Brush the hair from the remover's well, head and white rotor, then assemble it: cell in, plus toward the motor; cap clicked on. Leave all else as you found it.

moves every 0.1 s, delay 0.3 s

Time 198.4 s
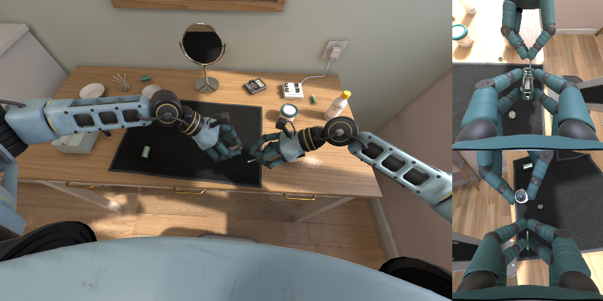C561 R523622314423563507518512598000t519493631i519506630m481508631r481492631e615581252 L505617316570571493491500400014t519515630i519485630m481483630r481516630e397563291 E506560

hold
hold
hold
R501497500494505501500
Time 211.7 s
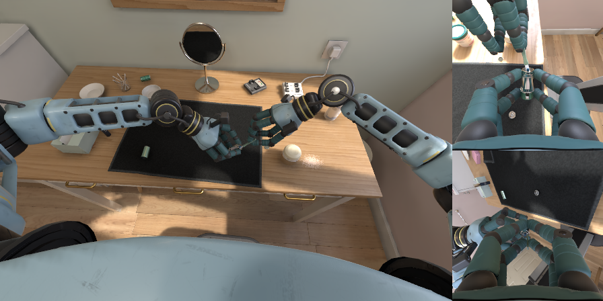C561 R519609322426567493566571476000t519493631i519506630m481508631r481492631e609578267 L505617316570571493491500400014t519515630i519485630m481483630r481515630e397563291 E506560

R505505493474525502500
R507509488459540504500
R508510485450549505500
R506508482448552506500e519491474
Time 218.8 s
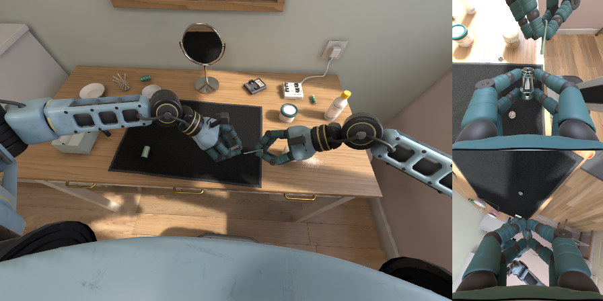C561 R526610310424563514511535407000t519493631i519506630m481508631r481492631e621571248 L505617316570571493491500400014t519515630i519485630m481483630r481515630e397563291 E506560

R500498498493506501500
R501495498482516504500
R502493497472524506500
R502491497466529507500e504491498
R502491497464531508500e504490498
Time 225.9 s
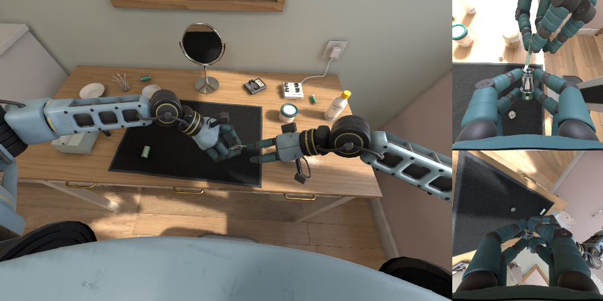C561 R520612310424562517444450434000t519493631i519506630m481508631r481492631e620572251 L505617316570571493491500400014t519515630i519485630m481483630r481515630e397563291 E506560

R500500506520481498500
R498499493487514501500
R496498483461538504500
R494496480451549505500
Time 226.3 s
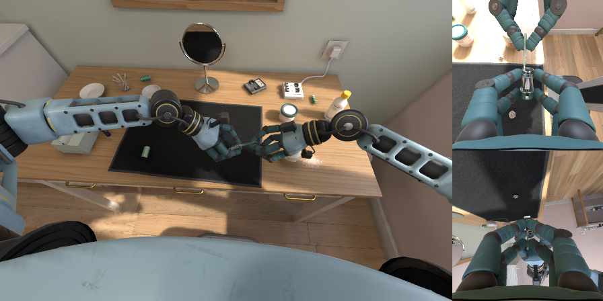C561 R522613315420559509485495401000t519493631i519506630m481508631r481492631e618575254 L505617316570571493491500400014t519515630i519485630m481483630r481515630e397563291 E506560

R491493482447551506500
R489490485447552506500
R487488489447552506500
R488488492453546505500
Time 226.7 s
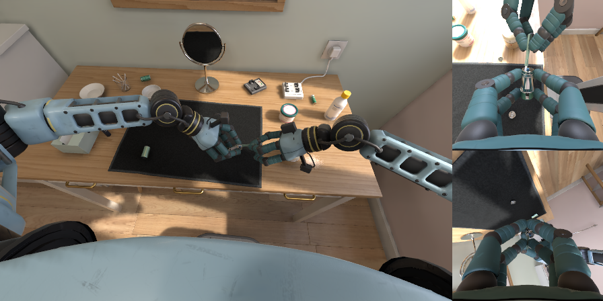C561 R521612311423562516451459423000t519493631i519506630m481508631r481492631e620573252 L505617316570571493491500400014t519515630i519485630m481483630r481515630e397563291 E506560

R495495497481519503500
R503503501513487499500
R510510505538463496500
R512511509549452495500
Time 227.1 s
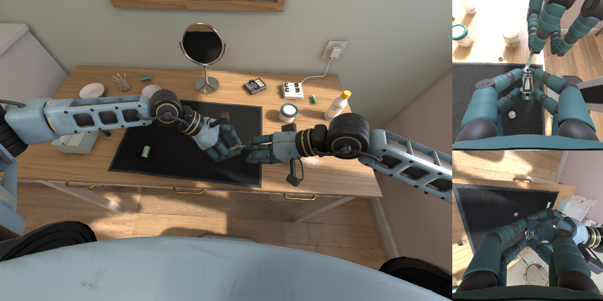C561 R517608307430568521430429495000t519493631i519506630m481508631r481492631e619572254 L505617316570571493491499400014t519515630i519485630m481483630r481515630e397563291 E506560

R511509513553449495500
R509507516554448494500
R506504518554448494500
R503501517549453495500
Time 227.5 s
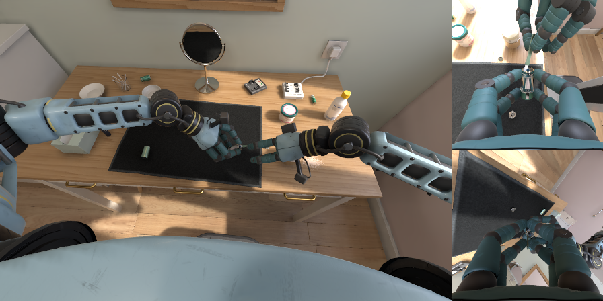C561 R520611310425563518440445442000t519493631i519506630m481508631r481492631e620571251 L505617316570571493491500400014t519515630i519485630m481483630r481515630e397563291 E506560

R500500506520481498500e496502508
R498499493487514501500
R496498483461538504500
R494496480451549505500
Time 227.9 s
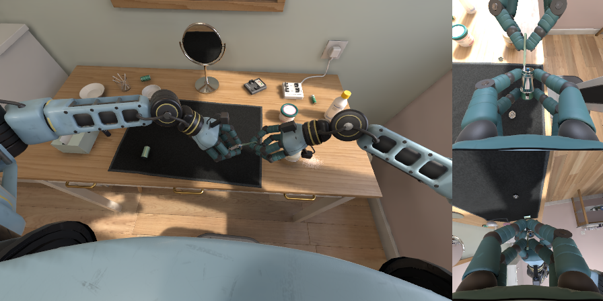C561 R522613315420559509487497401000t519493631i519506630m481508631r481492631e618575254 L505617316570571493491499400014t519515630i519485630m481483630r481515630e397563291 E506560

R491493482447551506500
R489491485447552506500
R487489488447552506500
R488488492453546505500
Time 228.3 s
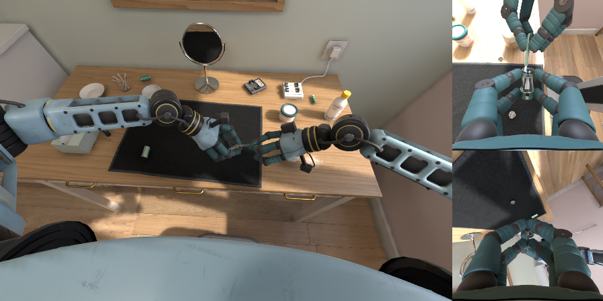C561 R521612311423562516451459423000t519493631i519506630m481508631r481492631e620572252 L505617316570571493491500400014t519515630i519485630m481483630r481515630e397563291 E506560

R495495497481519503500
R503503501513487499500
R510509505538463496500
R512511509549452495500
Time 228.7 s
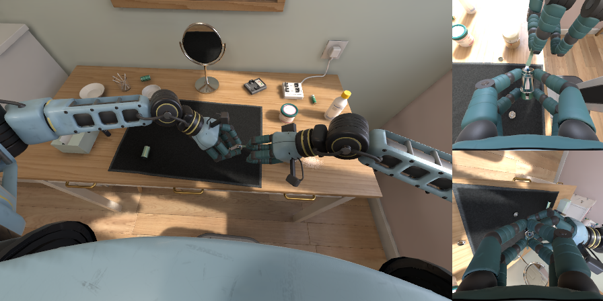C561 R517609307430568521430429493000t519493631i519506630m481508631r481492631e620571253 L505617316570571493491499400014t519515630i519485630m481483630r481515630e397563291 E506560

R511509513552449495500
R509507516554448494500
R505504518554448494500
R503501517549453495500
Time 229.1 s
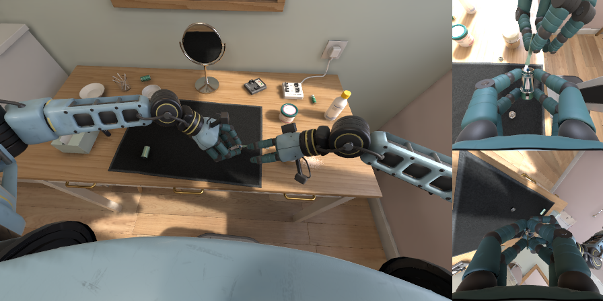C561 R520612310424562517444450434000t519493631i519506630m481508631r481492631e620571251 L505617316570572493491500400014t519515630i519485630m481483630r481515630e397563291 E506560

R500500506520481498500
R499499493487513501500
R496498483461538504500
R494496480451549505500
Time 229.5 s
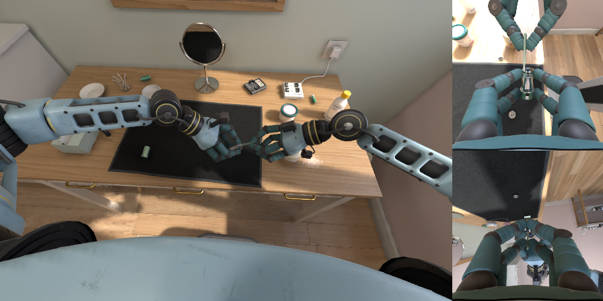C561 R522612316420560509487497401000t519493631i519506630m481508631r481492631e618575254 L505617316570571493491499400014t519515630i519485630m481483630r481515630e397563291 E506560

R491493482448552506500
R489491485447552506500
R487488489447552506500
R488488492453546506500
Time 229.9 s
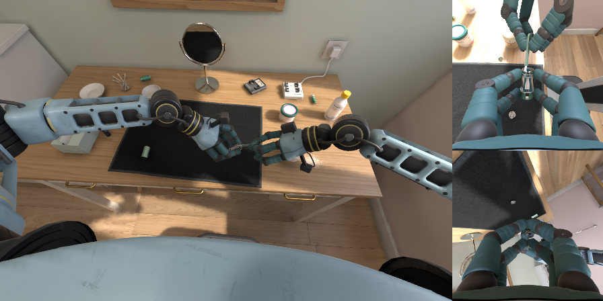C561 R521612311423562516451459423000t519493631i519506630m481508631r481492631e620572252 L505617316570571493491500400014t519515630i519485630m481483630r481515630e397563291 E506560

R495495497481519503500e498497507
R503504500513487499500e502497497
R510509505538463496500e504497492
R512510508546455495500
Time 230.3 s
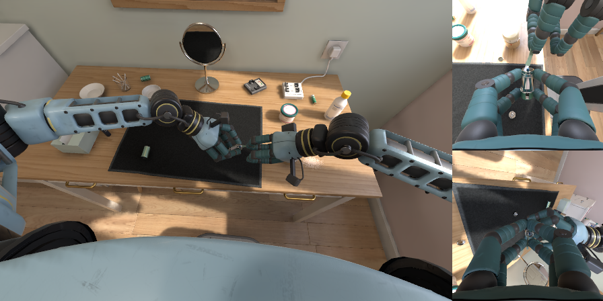C561 R517609308430568521430429493000t519493631i519506630m481508631r481492631e620571253 L505617316570571493491499400014t519515630i519485630m481483630r481515630e397563291 E506560

R509507507535466496500
R504504504520481498500
hold
hold
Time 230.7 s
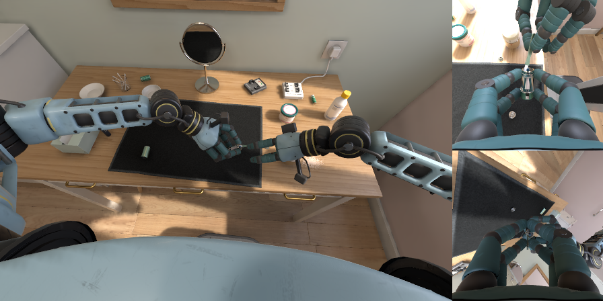C561 R520611309425563518439444444000t519493631i519506630m481508631r481492631e621570252 L505617316570571493491500400014t519515630i519485630m481483630r481515630e397563291 E506560

hold
hold
R502501505517483498500
R504502511534466496500
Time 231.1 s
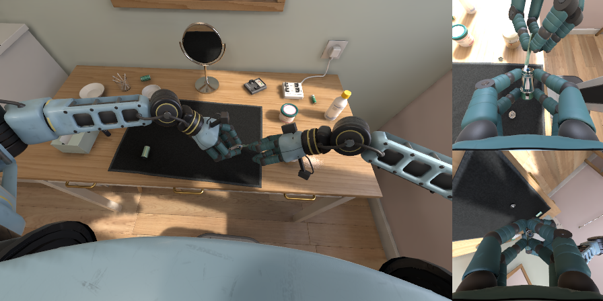C561 R520612310423562517445451432000t519493631i519506630m481508631r481492631e621570251 L505617316570571493491500400014t519515630i519485630m481483630r481515630e397563291 E506560

R504502517548453495500
R503500518551451495500
R502498515542460496500
R502496509531470497500
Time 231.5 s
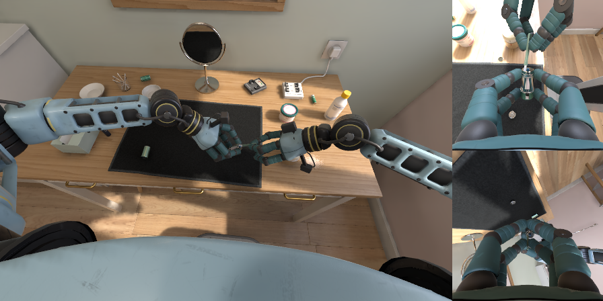C561 R522612313421560512468477408000t519493631i519506630m481508631r481492631e619572253 L505617316570571493491500400014t519515630i519485630m481483630r481515630e397563292 E506560

R505492506524477497500
R507489505521481497500
R506491503515487498500
hold
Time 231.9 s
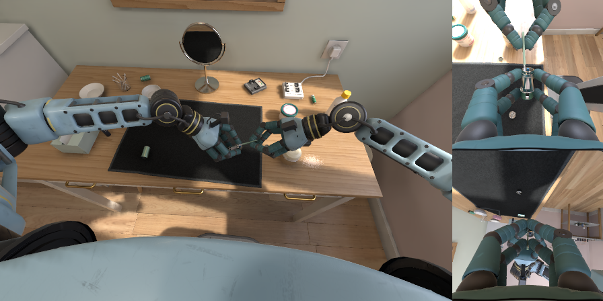C561 R522611317420560505508518402000t519493631i519506630m481508631r481492631e617575257 L505617316570571493491500400014t519515630i519485630m481483630r481515630e397563291 E506560

R501498500
hold
hold
R505494498501499500500
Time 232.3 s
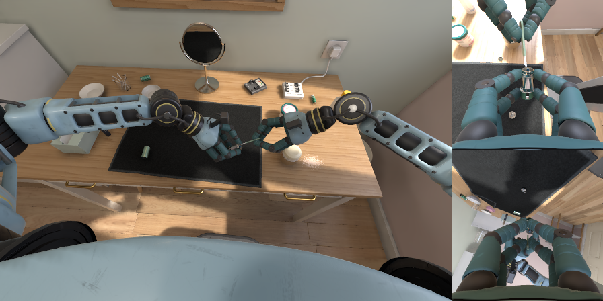C561 R524609318421561503519530407000t519493631i519506630m481508631r481492631e617575257 L505617316570571493491500400014t519515630i519485630m481483630r481515630e397563291 E506560

R510491497504496500500
R510492497515488499500
R506498497526480498500
R501504497535473497500
R498508496538470497500
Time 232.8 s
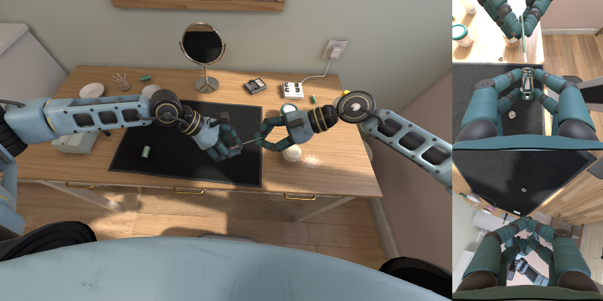C561 R525608318421561503521532408000t519493631i519506630m481508631r481492631e617574256 L505617316570571493491500400014t519515630i519485630m481483630r481515630e397563291 E506560

R497510496539469497500
R496510496539469497500
R497510496539469497500
R497510496539469497500
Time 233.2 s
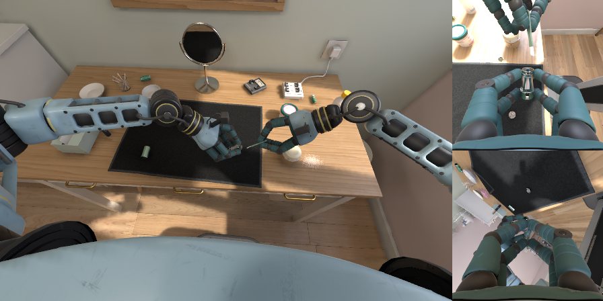C561 R527608317421562503544559432000t519493631i519506630m481508631r481492631e617574256 L505617316570571493491500400014t519515630i519485630m481483630r481515630e397563291 E506560

R497510496539469497500
R496510496540469497500
R496510496540469497500
R497510496539469497500
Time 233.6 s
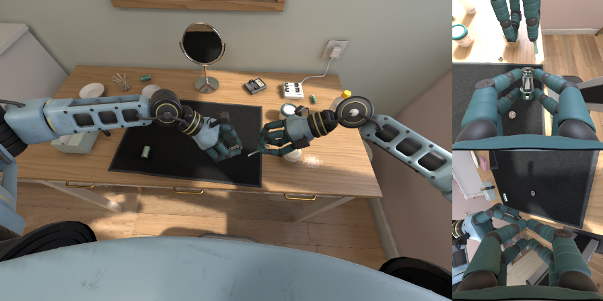C561 R526612316423563503563577491000t519493631i519506630m481508631r481492631e616577255 L505617316570571493491500400014t519515630i519485630m481483630r481515630e397563291 E506560

R497510496539469497500e499503498
R497510496539470498500
R497510496539470498500
R497510496539469497500
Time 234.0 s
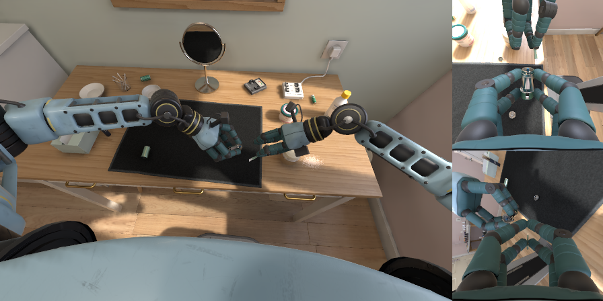C561 R525616315423564504560569541000t519493631i519506630m481508631r481492631e616579254 L505617316570571493491500400014t519515630i519485630m481483630r481515630e397563291 E506560

R497510496540469497500
R496510497538470497500
R493511497529477498500
R491511499519485498500
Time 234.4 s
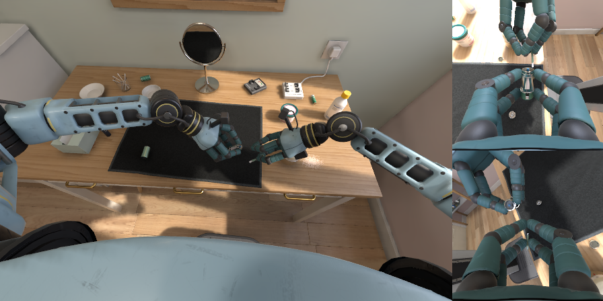C561 R524619314423564506539538584000t519493631i519506630m481508631r481492631e616580253 L505617316570571493491500400014t519515630i519485630m481483630r481515630e397563291 E506560

R492509499
hold
hold
hold
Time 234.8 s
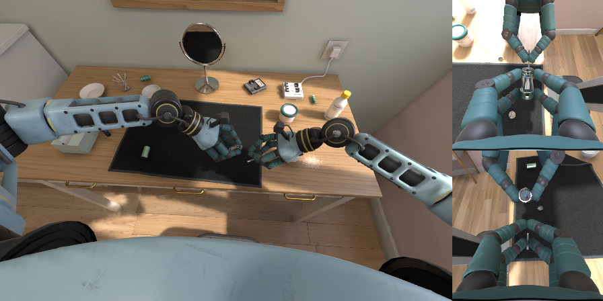C561 R522623314423564507512504599000t519493631i519506630m481508631r481492631e614583252 L505617316570571493491500400014t519515630i519485630m481483630r481515630e397563291 E506560

hold
R501497499494505501500
R502495499487511502500
R503493500478519502500
